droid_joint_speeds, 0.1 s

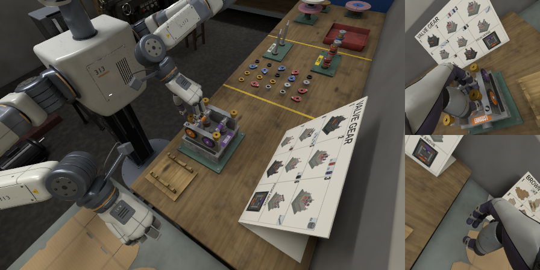R joints 105 65 -98 112 71 -67 49, 563 -284 136, 0 0 -100, 100 5 0, 24, tips 15 27 124, 23 66 126, 7 67 125, -9 40 66, -21 39 59. L joints 119 22 -97 120 79 -91 108, 459 23 193, 2 0 -100, -98 -20 -1, 18, tips 15 -31 124, 24 -63 126, 6 -64 125, -10 -42 56, -22 -42 51. Torso joints 624. Camera 765 -271 657, -40 44 -80, 80 60 -6

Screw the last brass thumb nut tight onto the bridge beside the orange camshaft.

[0.00, 0.01, 0.00, 0.01, 0.00, 0.00, 0.00, 0.75, 0.000, 0.000, 0.000, 0.000, 0.000, 0.000, 0.000, 0.000, 0.000, 0.000, 0.000, 0.000, 0.000, 0.000, 0.000, -0.01, -0.10, -0.01, 0.11, 0.05, -0.12, 0.30, 0.97, 0.000, 0.000, 0.000, 0.000, 0.000, 0.000, 0.000, 0.000, 0.000, 0.000, 0.000, 0.000, 0.000, 0.000, 0.000, 0.000]
